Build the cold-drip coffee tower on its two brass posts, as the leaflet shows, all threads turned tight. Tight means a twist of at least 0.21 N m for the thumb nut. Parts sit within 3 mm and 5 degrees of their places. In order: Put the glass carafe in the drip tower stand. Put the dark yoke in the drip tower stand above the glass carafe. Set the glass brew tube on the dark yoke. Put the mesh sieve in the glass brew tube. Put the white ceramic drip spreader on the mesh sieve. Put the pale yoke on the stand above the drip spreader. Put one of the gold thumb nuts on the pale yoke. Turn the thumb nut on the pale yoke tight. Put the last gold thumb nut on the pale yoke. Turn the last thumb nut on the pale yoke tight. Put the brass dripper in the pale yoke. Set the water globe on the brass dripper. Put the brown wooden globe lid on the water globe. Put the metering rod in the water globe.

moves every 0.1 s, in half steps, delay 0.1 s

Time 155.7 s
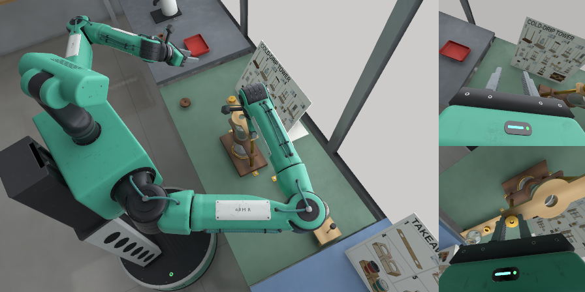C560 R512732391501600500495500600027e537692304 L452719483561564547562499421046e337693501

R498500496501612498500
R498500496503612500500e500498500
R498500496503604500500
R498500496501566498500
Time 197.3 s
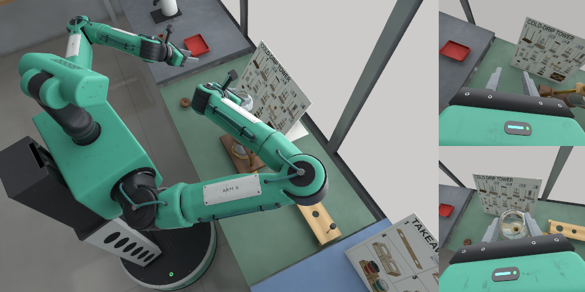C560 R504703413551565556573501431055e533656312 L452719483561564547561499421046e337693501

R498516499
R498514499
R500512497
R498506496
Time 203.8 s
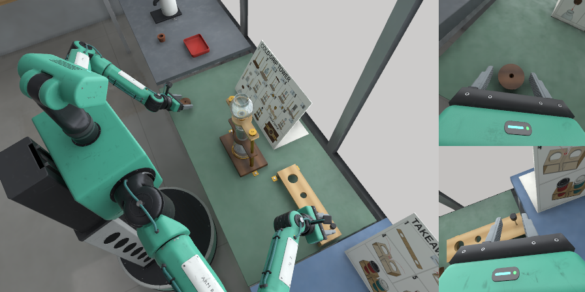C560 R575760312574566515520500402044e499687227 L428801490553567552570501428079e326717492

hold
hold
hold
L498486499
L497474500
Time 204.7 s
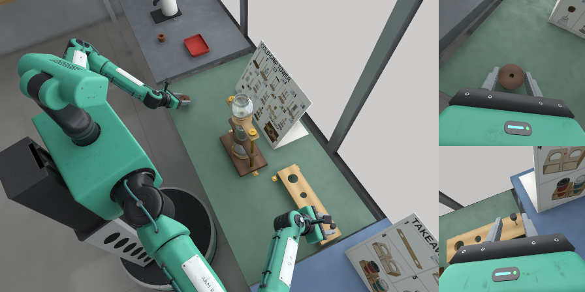C560 R575760312574566515520500402044e499687227 L428794490553567552570501428056e324714492

L497480500
L498490499
hold
hold
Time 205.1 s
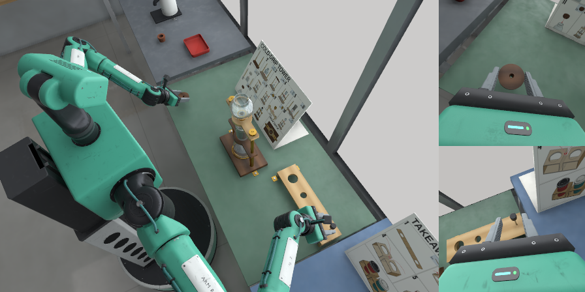C560 R575760312574566515520500402044e499687227 L428790489553567552570501428056e323711492

L506482495501502498500
L515462486501504498500
L525442476500504500500
L531428468500506500500
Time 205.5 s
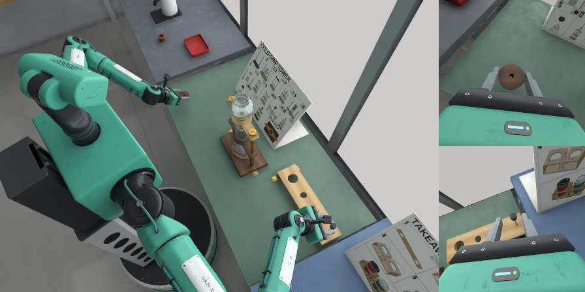C560 R575760312574566515520500402044e499687227 L430786488554566552569501427056e323711493

L536416465500508500500
L539410464500508500500e531484515
L540408463500508500500
L540406463500508500500
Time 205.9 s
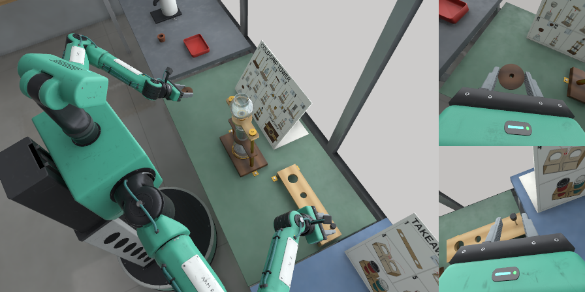C560 R575760312574566515520500402044e499687227 L437769481556567549565501424056e327708495

L540408463500508500500
L540408463501508498500
L541408461501508498500
L540408463500508500500
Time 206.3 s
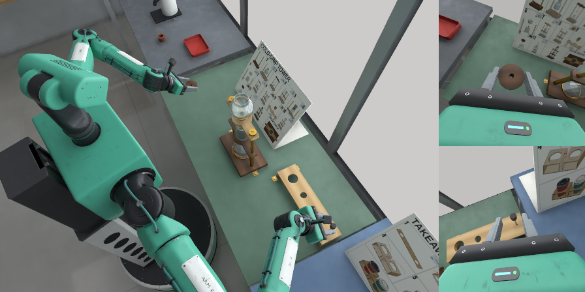C560 R575760312574566515520500402044e499687227 L446750473559567545560501420056e337706498

L540408463500508500500
L540408463500508500500e578468513
L540410463500508500500
L541410458500508500500
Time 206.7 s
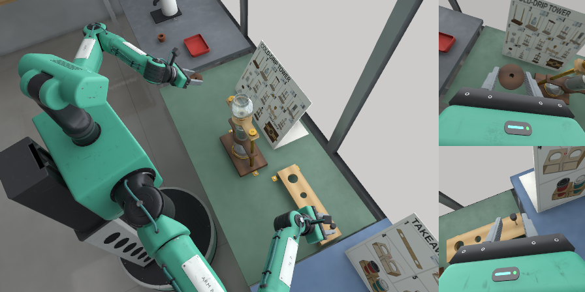C560 R575760312574566515520500402044e499687227 L455731465562567542555501417056e352701502

L541414451500508500500
L543420445501510498500
L545426436501512498500
L546434427500514500500
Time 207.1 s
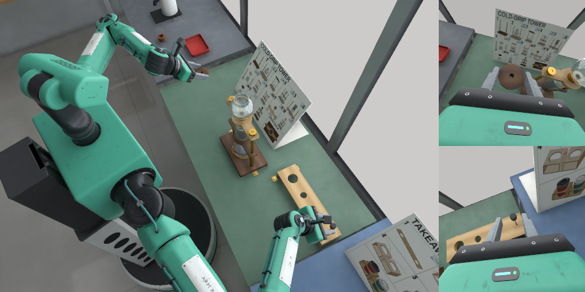C560 R575760312574566515520500402044e499687227 L465713455564567538550501413056e370694502

L544446420500514500500
L545456416501516498500
L545464409500516497500
L545470406498516499500
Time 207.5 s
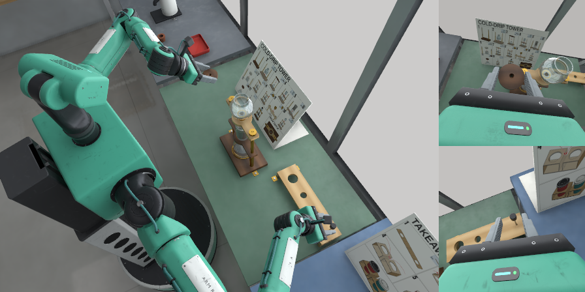C560 R575760312574566515520500402044e499687226 L475701438568566531540502409056e392687498

L541474404500516500500
L539478410500516500500
L531484424500514500500
L523494442498512499500
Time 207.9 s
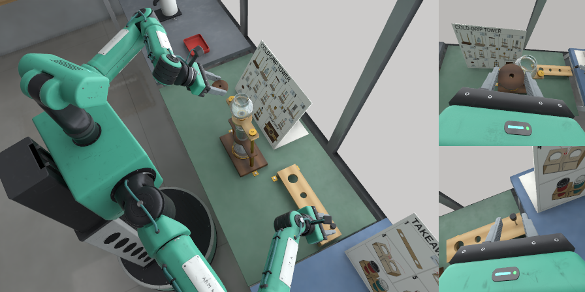C560 R575760312574566515520500402044e499687226 L485696419571567523530502405056e412681488

L512506467
L503514485
L498516496501502498500
L496516499
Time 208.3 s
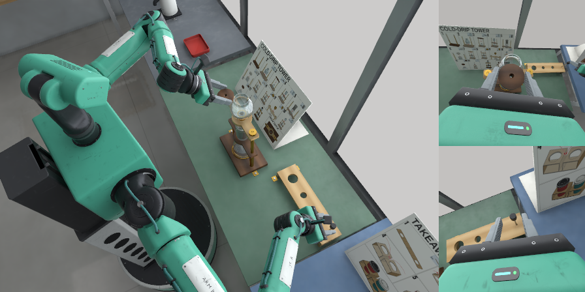C560 R575760312574566515520500402044e499687226 L489697410572566519525501403056e419681484

L497510500500500500500
hold
hold
hold
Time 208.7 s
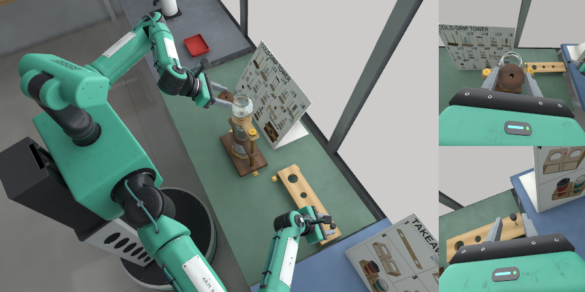C560 R575760312574566515520500402044e499687226 L489699410572566519524502403056e419683484

hold
L496498502
L495498504
hold
hold
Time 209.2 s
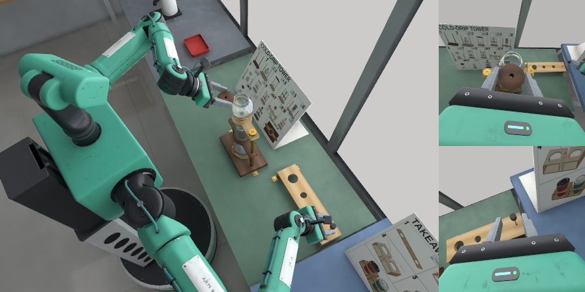C560 R575760312574566515520500402044e499687226 L489699411572566519524502403056e418683484

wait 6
L516500505
L536502509
L549504511
L550502512498500499500
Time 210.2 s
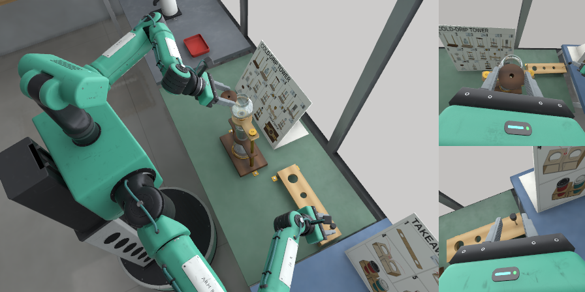C560 R575760312574566515520500402044e499687226 L493700412572566519524502403056e419683484

L539502511
L522502507
L510506503
L502512501
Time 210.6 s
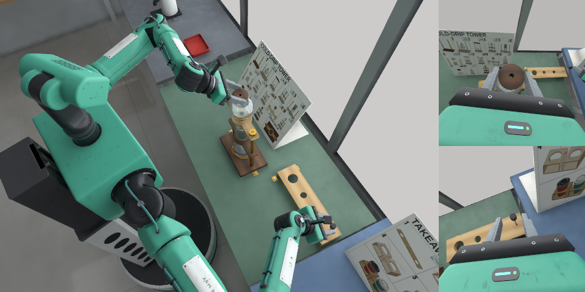C560 R575760312574566515520500402044e499687226 L502701414572566519524501403056e420684483

L497516500
L496514499
L496508499
hold
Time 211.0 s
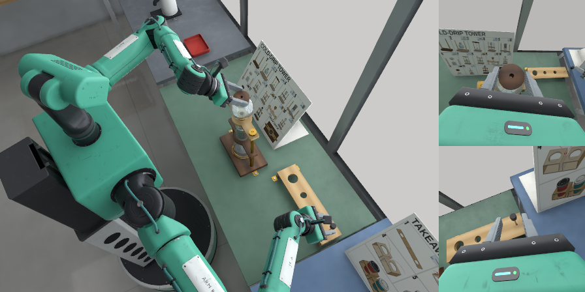C560 R575760312574566515520500402044e499687226 L503704414572566519525501403056e420686483

hold
L497500500
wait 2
R508508503498500499500 L497500500500500500520
R521520505 L494498501
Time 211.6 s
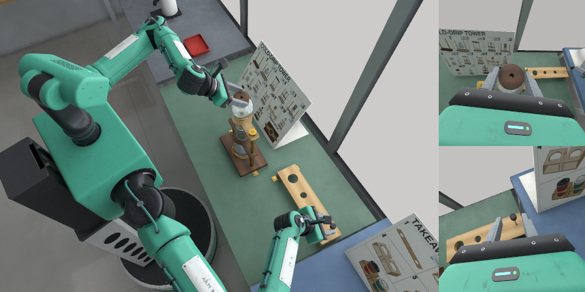C560 R575760312574566515520500402044e499687226 L503704414573566519524501403056e420686483

R524528508498500499500 L484480498
R522530507 L471460499
R515528503 L454448518498496499500
R510524503 L442446544498490499500
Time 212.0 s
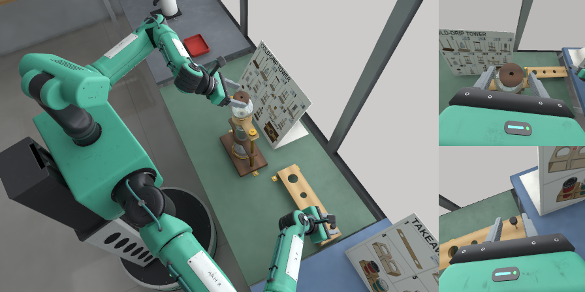C560 R580766314574565514520499402044e504687231 L500700413572566519524501403076e420684483

R505520504 L439454569500486500500
R503518502 L438462584500484500500
R502510501 L438472591500484500500
R500502500498500499466 L437478592501482498500
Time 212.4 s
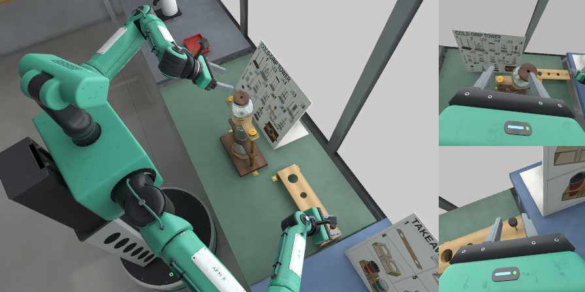C560 R582771314575565514520499402044e508687234 L488691426571566525533500406076e408679491

R497498500 L435488591501482498500e411510536
R496496499 L436500590500482500500
R497486500 L438514591500482500500
R499472502 L438524591501484498500
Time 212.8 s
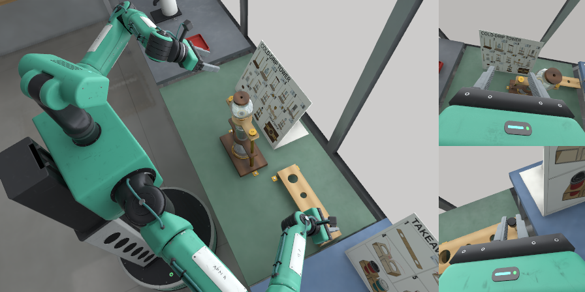C560 R582772314575565514520498402019e508687235 L475688445568565534544500410076e388680499

R499462502 L439536586501484498500
R497456500 L441542583500484500500
R500450500 L446542577500484500500
R500446500 L448540571500486500500
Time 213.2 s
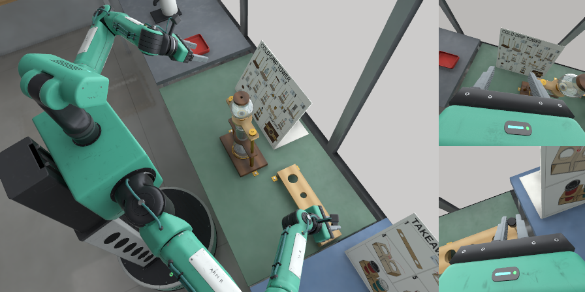C560 R582765314575565514520498402019e506687232 L463695463564565541555500416076e365686503

R500452500 L459530552500490500500
R499460502 L474520535501492498500
R499478502 L488510516
L495502506
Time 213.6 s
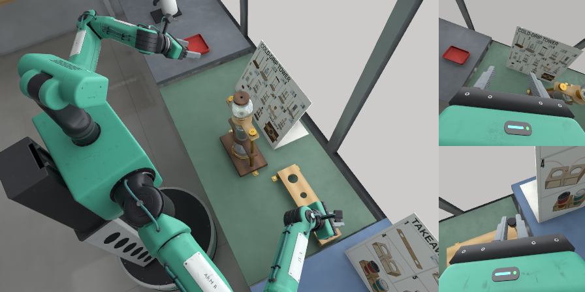C560 R582755314575565514520498402019e503687229 L454702475561564547561499421076e349690503

L497498500
hold
hold
hold
R488484513500498500500
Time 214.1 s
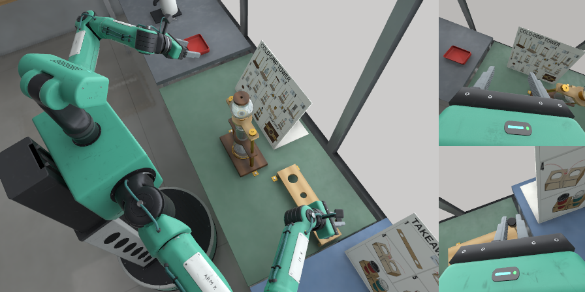C560 R583755314575565514520498402019e502687229 L454703476561564547562500421076e348690503

R477468528501494498500
R464452545501492498500
R454442556500490500500
R450434565500488500500
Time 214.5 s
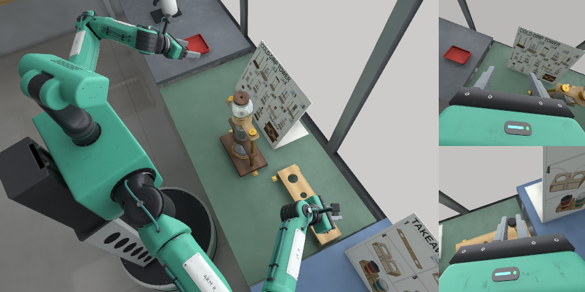C560 R579749320574565517524498403019e502686229 L454703476561564547562500421076e348690503

R446430570500486500500
R444428573500486500500
R445430571500488500500
R444430568500488500500
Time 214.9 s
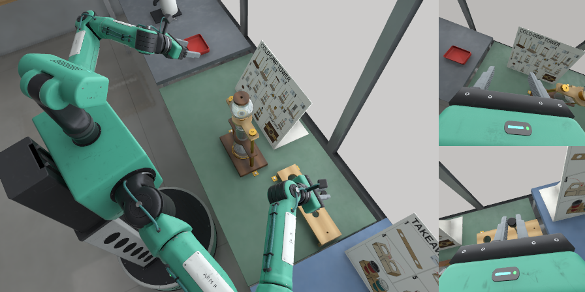C560 R568735334572565524533498405019e506685233 L454703476561564547562500421076e348690503

R443428570501486498500
R442430569503486500500e535470543
R440428568502488501500
R438428564500488500500
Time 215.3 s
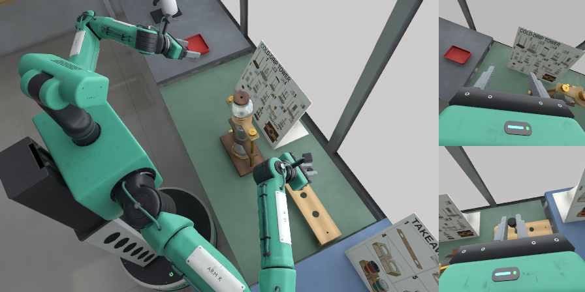C560 R556721349570564531541499409019e513681240 L454703476561564547562500421076e348690503

R435432564500486500500
R434432563500486500500
R430432560500488500500
R429432559500488500500e531446565
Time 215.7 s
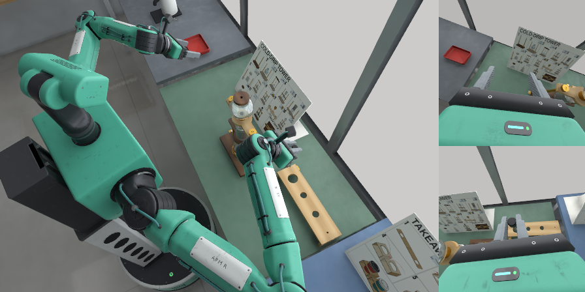C560 R543706363566565538550499413019e521673251 L454703476560564547562500421076e348690503

R427434558500488500500e527442567
R427434555501488498500e520440570
R425434554501488498500
R424434553500488500500
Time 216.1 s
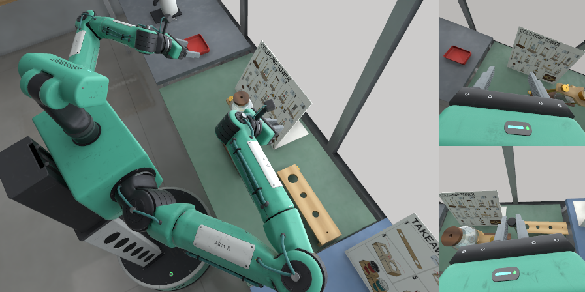C560 R528692376563564543557499418019e527661266 L454703476561564547562500421076e348690503

R424434553500488500500
R424436553500488500500
R424434553502488501500e493436574
R426436553502488501500e488438570
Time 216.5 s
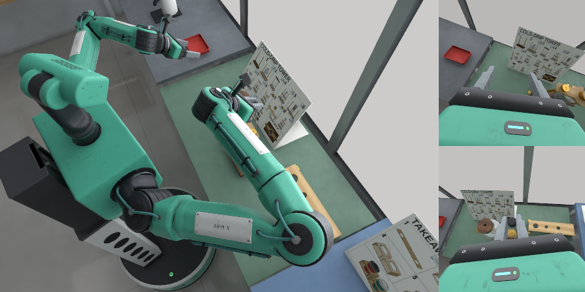C560 R512678388559564549564499423019e528648282 L454703476561564547562500421076e348690503

R426438550500488500500e484440568
R436448542501488498500e483452560
R447460535501490498500
R467486521
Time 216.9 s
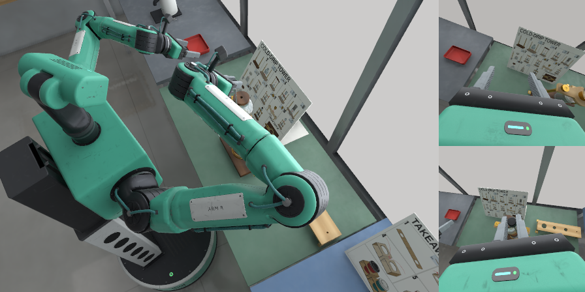C560 R497666398555564554571500429019e524635297 L454703476561564547562500421076e348690503

R484508508
R494518501502498501500
R497516498
R501510496
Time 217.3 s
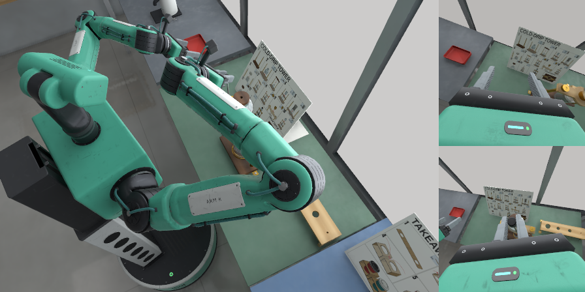C560 R493666402553564556572500431019e523633302 L454703476561564547562500421076e348690503

hold
hold
R497498498
hold
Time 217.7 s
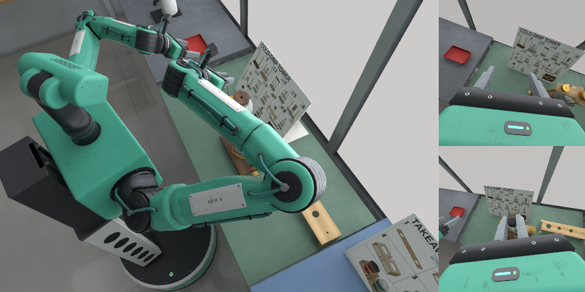C560 R493667402553564556573500431019e524634302 L454703476561564547562500421076e348690503

hold
R500498497
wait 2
R515500513
R530500530502500501500
R539502541
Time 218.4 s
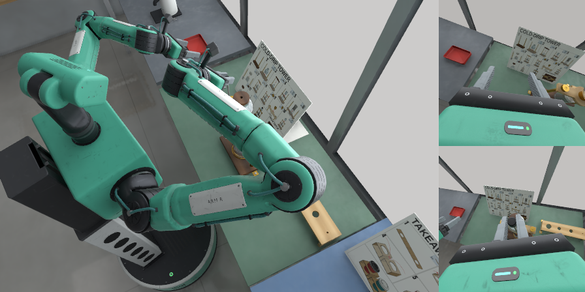C560 R494667403553564556573500431019e524634302 L454703476561564547562500421076e348690503

R539502541502500501500
R532500534502500501500
R520502520
R510508507
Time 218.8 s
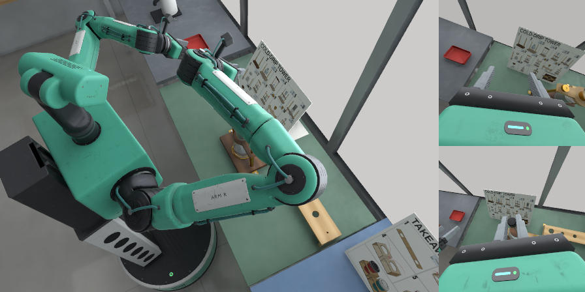C560 R502668412552565556572502431019e526638306 L454703476561564547562500421076e348690503

R504514501e502506501
R500522497e503508500
R497530498e506512502
R498540499
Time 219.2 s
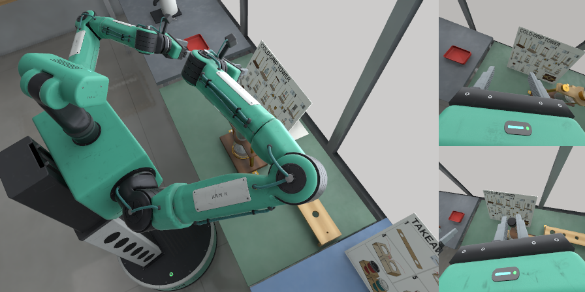C560 R504671413552564556572502431019e527639306 L454703476561564547562500421076e348690503

R500546497
R498548496
R498548496
R498548496
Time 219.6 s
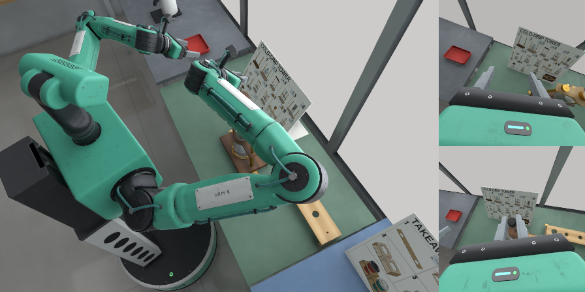C560 R504681413552564556572502431019e529643308 L454703476561564547562500421076e348690503

R498546496
R498544496
R500542497502500501500
R498532499
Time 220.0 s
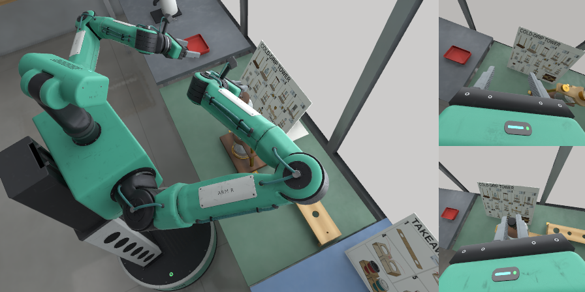C560 R504691413552564556572502431019e531648309 L454703476561564547562500421076e348690503

R500522497
R498516496
R498516496
R498516499
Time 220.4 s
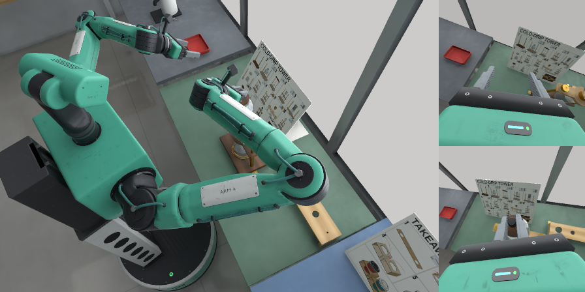C560 R504697413552564557572502431019e532651310 L454703476561564547562500421076e348690503

R498516499
hold
R500502497
hold
